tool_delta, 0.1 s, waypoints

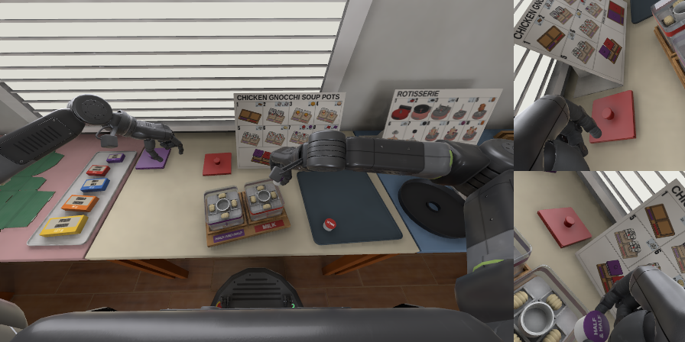R 69 436 317, 0 100 0, -50 0 86, 17, tips 15 25 124, 15 70 125, 6 44 65, -10 41 58, -22 41 52. L -294 425 401, 0 100 1, -86 1 -51, 33, tips 15 -13 124, 15 -80 125, 6 -43 74, -10 -41 66, -21 -39 60. Base. Head -1 50. Camera 587, 0 79 62, 100 0 0

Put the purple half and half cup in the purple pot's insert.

R579520491500500497485t501506499i501494499m500500500r500500500l501499500 L500500500500500500501t500500500i500499500m500499499r500500500l500500500 B500499500 E499496
